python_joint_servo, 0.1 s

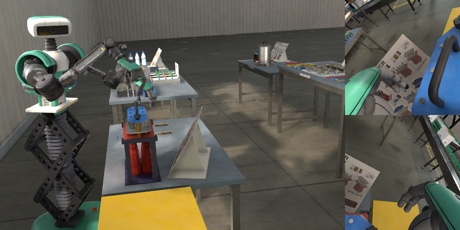R joints 72 51 -43 96 51 -95 40, 566 -299 483, 0 -1 -100, 98 -21 1, 46, tips 15 16 124, 24 78 125, 6 77 125, -10 40 66, -21 39 59. L joints 61 2 -53 80 28 -84 33, 553 -92 344, 0 0 -100, -93 36 0, 70, tips 4 -3 123, 24 -88 125, 7 -88 125, -10 -40 66, -21 -39 59. Torso joints 355. Base. Camera 1008 -1847 799, -17 95 -28, 99 16 -5
right.servo_j([1.252, 0.889, -0.749, 1.671, 0.897, -1.650, 0.693])
right.gripper.move(0.046)
right.move_thumb(0.015, 0.016, 0.124)
right.move_index(0.024, 0.078, 0.125)
right.move_middle(0.006, 0.077, 0.125)
right.move_ring(-0.010, 0.040, 0.066)
right.move_little(-0.021, 0.039, 0.059)
left.servo_j([1.062, 0.035, -0.919, 1.393, 0.492, -1.459, 0.583])
left.gripper.move(0.070)
left.move_thumb(0.004, -0.003, 0.123)
left.move_index(0.024, -0.088, 0.125)
left.move_middle(0.007, -0.088, 0.125)
left.move_ring(-0.010, -0.040, 0.066)
left.move_little(-0.021, -0.039, 0.059)
torso.move(0.355)
base.move(0.000, 0.000, 0.000)

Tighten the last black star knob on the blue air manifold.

right.servo_j([1.250, 0.895, -0.746, 1.681, 0.900, -1.653, 0.697])
right.move_thumb(0.014, 0.017, 0.124)
right.move_index(0.023, 0.078, 0.125)
right.move_ring(-0.010, 0.040, 0.065)
left.servo_j([1.032, 0.036, -0.941, 1.480, 0.461, -1.505, 0.644])
left.gripper.move(0.066)
left.move_thumb(0.016, -0.008, 0.124)
left.move_index(0.024, -0.089, 0.125)
base.move(0.000, 0.000, -0.001)
